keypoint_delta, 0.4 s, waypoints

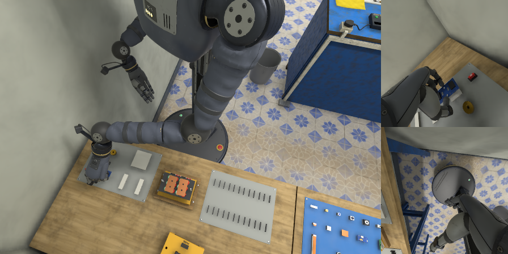R -200 776 526, 62 37 -70, -21 93 31, 96, tips 15 -12 123, 21 106 124, 4 106 125, -13 107 122, -28 104 102. L -355 805 185, -1 100 -2, 42 3 91, 17, tips 17 -24 107, 17 -68 108, 6 -45 63, -10 -43 56, -22 -42 51. Base. Camera 847, -1 90 44, 100 1 0

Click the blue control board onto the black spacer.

R501500500 L632440477497499485511500513t500494498i501507497m500500500r500500500l500500500 B500500500
